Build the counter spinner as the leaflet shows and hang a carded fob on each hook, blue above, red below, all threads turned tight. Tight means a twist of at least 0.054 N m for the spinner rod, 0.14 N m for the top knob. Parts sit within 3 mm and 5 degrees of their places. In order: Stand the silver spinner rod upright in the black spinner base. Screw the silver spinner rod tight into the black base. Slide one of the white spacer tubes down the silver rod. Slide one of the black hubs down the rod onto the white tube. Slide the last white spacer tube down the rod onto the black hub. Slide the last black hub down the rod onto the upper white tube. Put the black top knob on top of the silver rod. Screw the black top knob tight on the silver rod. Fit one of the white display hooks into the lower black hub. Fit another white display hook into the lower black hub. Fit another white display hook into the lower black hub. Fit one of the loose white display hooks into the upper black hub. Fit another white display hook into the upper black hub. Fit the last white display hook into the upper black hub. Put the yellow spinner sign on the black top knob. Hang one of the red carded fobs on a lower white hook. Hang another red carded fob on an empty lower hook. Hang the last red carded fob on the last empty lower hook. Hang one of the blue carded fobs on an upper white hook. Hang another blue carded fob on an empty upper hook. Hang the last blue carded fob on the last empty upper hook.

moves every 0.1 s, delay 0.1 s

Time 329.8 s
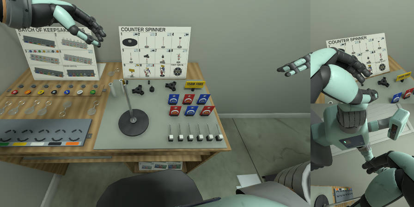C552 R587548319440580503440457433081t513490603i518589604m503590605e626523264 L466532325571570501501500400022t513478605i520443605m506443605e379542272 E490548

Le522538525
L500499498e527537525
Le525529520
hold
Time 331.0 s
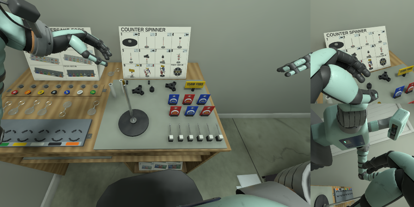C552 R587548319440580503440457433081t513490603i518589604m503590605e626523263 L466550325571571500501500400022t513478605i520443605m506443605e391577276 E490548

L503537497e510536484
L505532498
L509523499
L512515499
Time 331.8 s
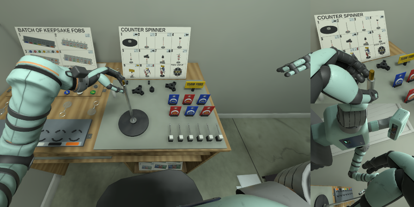C552 R587549319440580503440457433081t513490603i518589604m503590605e626523263 L473572325570571500501500400022t513478605i520443605m506443605e399593270 E490548

hold
hold
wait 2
L499498499
L499498500
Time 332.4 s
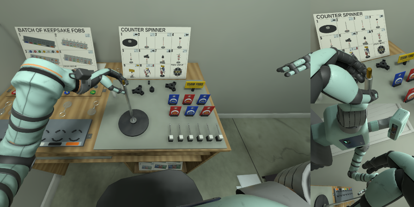C552 R587549319440580503440457433081t513490603i518589604m503590605e626523263 L473572325570571500501500400022t513478605i520443605m506443605e399593270 E490548

hold
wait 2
Lt500494500i500504501m500505500
hold
Lt500494500i500505500m500505500
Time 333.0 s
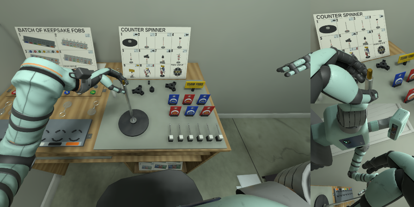C552 R587549319440580503440457433081t513490603i518589604m503590605e626523263 L473572325570571500501500400018t513476605i520445606m506446605e399593270 E490548

Lt500494500i500507500m500506500
Lt500494500i500507500m500505500
Lt500499500i500507500m500506500
Lt500496499i499504499m500502499
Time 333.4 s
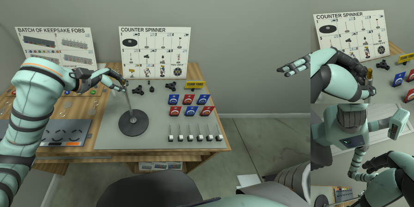C552 R587549319440580503440457433081t513490603i518589604m503590605e626523264 L473572325571571500501500400008t513471606i521451606m506451606e399593270 E490548

Lt501482493i498509496m499508496
L500499498t503468484i496515493m499513492
Lt506460476i495520490m498518489
L499499499500504500500
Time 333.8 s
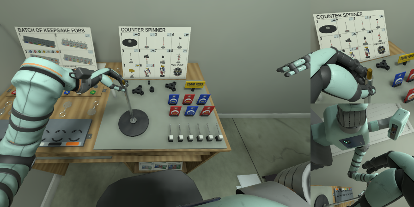C552 R587549319440580503440457433081t513490603i518589604m503590605e626523263 L473572325570571500501500400004t513470605i520453606m507452605e399593270 E490548

L499499500500512500500t506463477e503501502
L499499501501517500500
L499499502500518499500m498519488
L499499502500519499500
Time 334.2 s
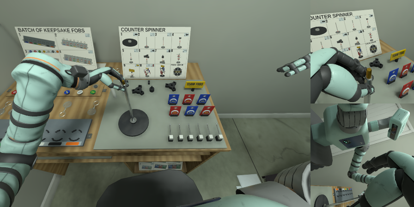C552 R587548319440580503440457433081t513490603i518589604m503590605e626523264 L473572325569571487482500402003t512469604i521453606m506452605e400593271 E490548

L500499501500519500500
L500499501500519500500e506494511
L499499502500519500500
L500499501500519500500
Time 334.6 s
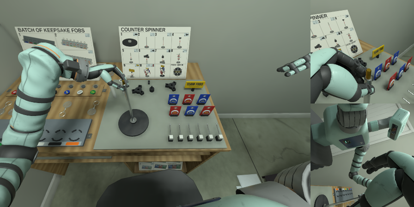C552 R587548319440580503440457433081t513490603i518589604m503590605e626523264 L474571325563571468454500411003t513469605i521454606m504452605e402590276 E490548

L500499501500519500500
L499499501500520500500
L500499501500520500500m500518490e511487515
L500499501500519500500
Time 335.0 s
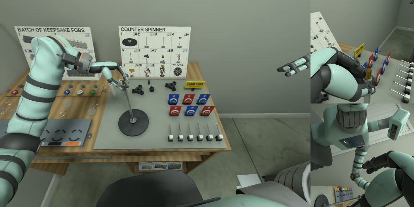C552 R587548319440580503440457433081t513490603i518589604m503590605e626522263 L474571326551571451430501429003t514470605i521454605m504453604e405585281 E490548

L500498501500519500500
L500498500500518501500t503464479i495517491m500516491
L500498500500517501500t503464478
L500498500499513500500t503462477i495518491m500517491
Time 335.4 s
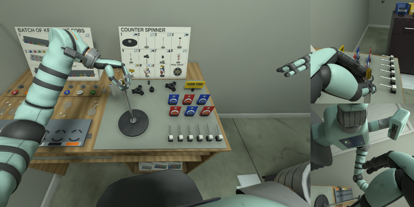C552 R587549319440580503440457433081t513490603i518589604m503590605e625523263 L474572326535571439413501451003t515470605i521455605m504453604e408578287 E490548

L499498500499506500500m500517491
Li495516491
hold
hold
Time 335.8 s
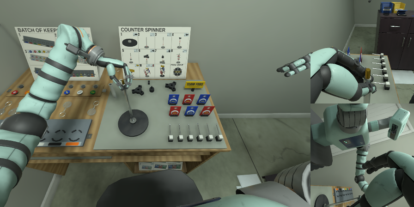C552 R587549319440580503440457433081t513490603i518589604m503590605e626523263 L474572326530571436409501458002t516469605i521456605m505453604e409577288 E490548

Lt500479491i497508497m500509496
Lt499500500i499500500m499500500
Lt500501500i499499500m499499500
Lt500501500i499499500m499498500
Lt500501499i499498500m500497500
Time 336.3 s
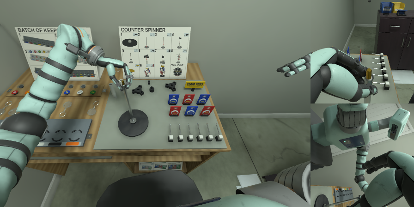C552 R587549319440580503440457433081t513490603i518589604m503590605e626523263 L474572326530571436409501459008t516473605i521453605m504452604e409577289 E490548

Lt500501499i500498499m500497500
Lt499507499i500491499m500491500
Lt498513499i500484499m501487501
Lt498511500i499487501m501490501
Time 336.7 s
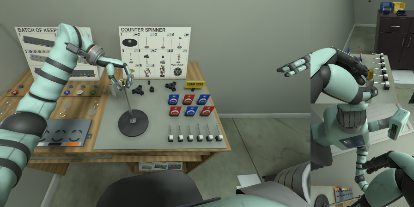C552 R587549319440580503440457433081t513490603i518589604m503590605e626523263 L474572326530571436409500458022t515479604i521444605m504443605e409577288 E490548

Lt498505500i499494501
hold
L499499499500501500500t499499500i500501500
hold
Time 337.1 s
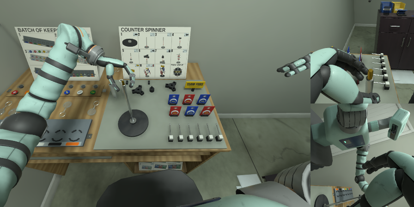C552 R587549319440580503440457433081t513490603i518589604m503590605e626523263 L474572326529571436409500459033t513484604i520438606m505438605e410576289 E490548

hold
hold
hold
L498494502
L494486509
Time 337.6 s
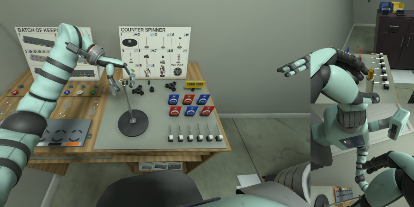C552 R587549319440580503440457433081t513490603i518589604m503590605e626523263 L474571327529571436409500459033t513484604i520438605m505438605e410575289 E490548

L488484516499497499500
L482488521497491498500e500490504
L474500524495484497500
L467516526492477495500
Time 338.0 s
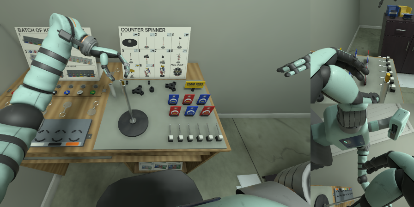C552 R587549319440580503440457433081t513490603i518589604m503590605e625523263 L466567336539567437415500448033t513484604i520438605m505438605e408571290 E490548

L463527527491473492500
L462534526492471491500
L463537526493471491500
L464538525493472490500
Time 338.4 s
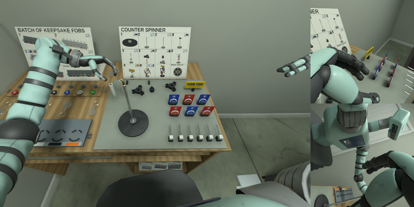C552 R587549319440580503440457433081t513490603i518589604m503590605e626523263 L452581349571552452443501418033t513484604i520438605m505438605e404582282 E490548

L465539524494472489500
L465540524496472489500
L468540522498474490500
L473539518498477492500
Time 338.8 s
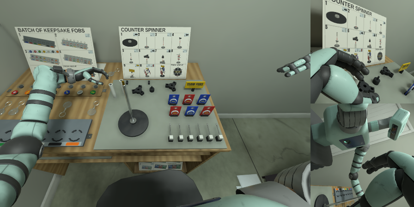C552 R587549319440580503440457433081t513490603i518589604m503590605e626523263 L438598361592535481480500402033t513484604i520438605m505438605e404592275 E490548

L482535514499482493500
L493530510500487495500
L504523506500492497500
L513516502500496499500
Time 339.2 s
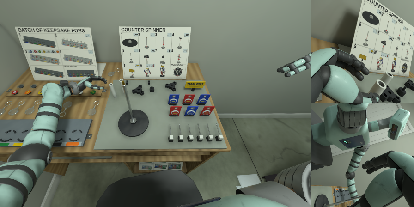C552 R587549319440580503440457433081t513490603i518589604m503590605e626523263 L435611367596527499499500400033t513484604i520438605m505438605e409598273 E490548

L516509499
L515505498
L510502498
L505500499
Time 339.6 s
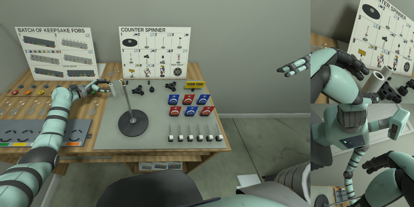C552 R587549319440580503440457433081t513490603i518589604m503590605e626523263 L441614367596527501501500400033t513484604i520438605m505438605e412601272 E490548

L501499499
hold
hold
Lt500495500i500506500m500505500
L500497499
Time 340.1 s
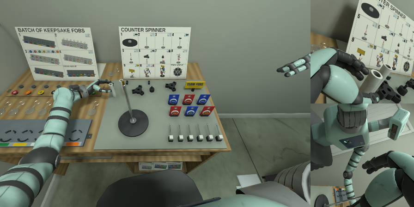C552 R587549319440580503440457433081t513490603i518589604m503590605e626523263 L441614367596527501501500400031t513483604i520439606m505439605e412601272 E490548

Li500506500m500505500
Lt500496500i500506500m500505500
Lt500496500i500506500m500505500
Lt500496500i500506500m500505500
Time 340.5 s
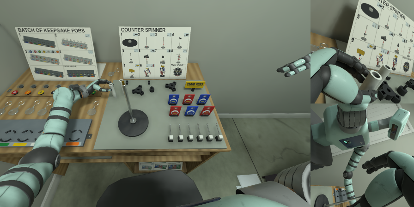C552 R587549319440580503440457433081t513490603i518589604m503590605e626523263 L441614367596527501501500400018t513478604i520447606m505446605e412601272 E490548

Lt500501500i500503500m500505500
Li500501500m500506500
Lt500496499i499503499m500501499
Lt501490498i499505498m500501498
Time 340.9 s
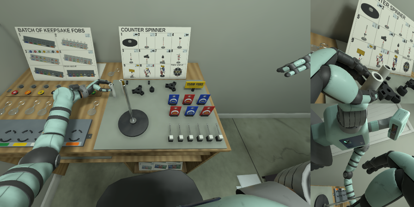C552 R587549319440580503440457433081t513490603i518589604m503590605e626523263 L441614367596527501501500400017t513479605i520449606m505450606e412601272 E490548

Lt501486497i499506498m500502498
L500497498t501487497i499506498m500504498
L500490498
L500481498i499507498
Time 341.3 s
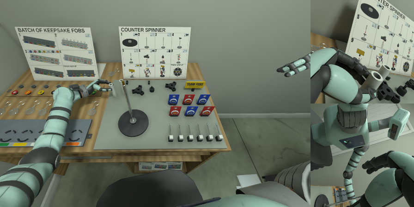C552 R587549319440580503440457433081t513490603i518589604m503590605e626523263 L442613367596527501501500400014t513476605i520450606m506449605e412601271 E490548

L504473493500501500500
L508468487500503500500e495504493
L513462479501505499500
L519457473501507499500
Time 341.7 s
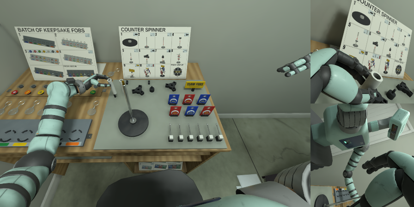C552 R587548318440580503440457433081t513490603i518589604m503590605e626523263 L445599362596528497497500400014t512476605i520450606m506449605e409602268 E490548

L521454471500508499500
L521454470500508499500
L521453470500508499500
L521453471500507499500
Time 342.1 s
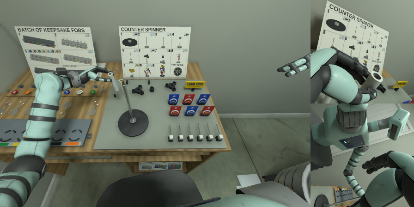C552 R587548319440580503440457433081t513490603i518589604m503590605e626523263 L455579349595528487487500401014t512476605i520450606m506449605e402600265 E490548

L520452472500507499500
L518450474500507499500e491482511
L516447477500506499500e492478515
L514447479500506499500e491474517
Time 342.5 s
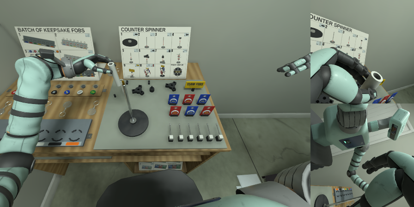C552 R587549319440580503440457433081t513490603i518589604m503590605e626523263 L463558338594528479478500402014t512476605i520450606m506449605e397593269 E490548

L516452477500506499500e493475517
L518459474500507499500e496479514
L517477475500506500500
L513495480501505500500
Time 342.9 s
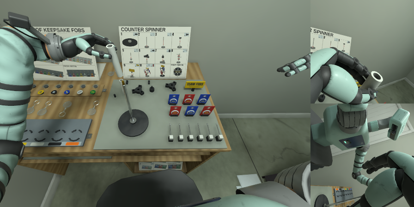C552 R587548319440580503440457433081t513490603i518589604m503590605e626523263 L471542327591528470469499405014t512476605i520450606m506449605e395584274 E490548

L506500488
L501499496500501499500t503488497
L499499499
hold
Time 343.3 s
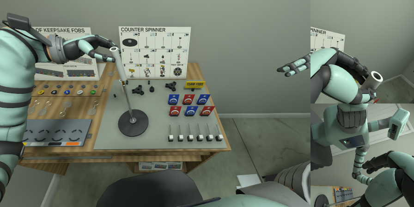C552 R587548319440580503440457433081t513490603i518589604m503590605e626523263 L473543325591527468467500406014t513476605i520450606m506449605e395585274 E490548

hold
L499500500498500503500
L499502501496500505500
L498506500
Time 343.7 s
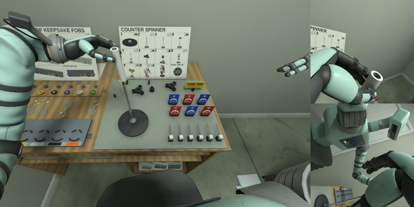C552 R587548319440580503440457433081t513490603i518589604m503590605e626523263 L473543325590530467467496406014t513476605i520450606m506449605e394582275 E490548

L498509499
L499506499500500501500
hold
hold
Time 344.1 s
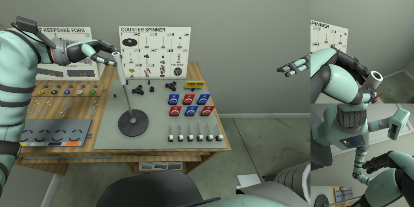C552 R587548319440580503440457433081t513490603i518589604m503590605e626523263 L473546325589531467467495406014t513476605i520450606m506449605e394583274 E490548

hold
L499502498502500500500
L499506498503500500500
L499511498
L498516499e506515493
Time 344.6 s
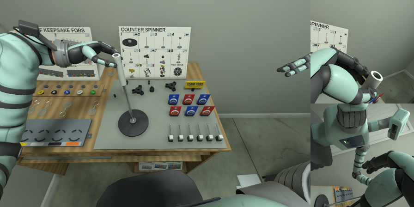C552 R587548319440580503440457433081t513490603i518589604m503590605e626523263 L473549325589532468467497406014t513476605i520450606m506449605e394586272 E490548

L499526499t501488497m499503500
L500534498
L499538498
L499540498
